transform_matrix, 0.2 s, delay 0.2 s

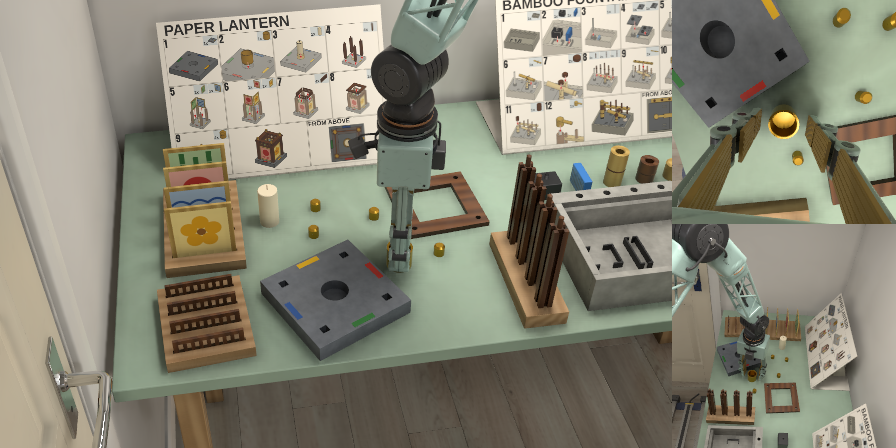R 510 -463 50, 0 0 -100, -26 -97 0, 69. Base. Camera 774 563 1019, -11 -74 -66, -99 16 -1
matrix: 0.966 -0.260 -0.001 0.510 -0.260 -0.966 0.001 -0.463 -0.002 0.000 -1.000 0.050; gripper: 0.069
base: 0.000 0.000 0.000

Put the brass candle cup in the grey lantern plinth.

matrix: 0.966 -0.260 -0.002 0.510 -0.260 -0.966 0.001 -0.463 -0.002 -0.001 -1.000 0.050; gripper: 0.030
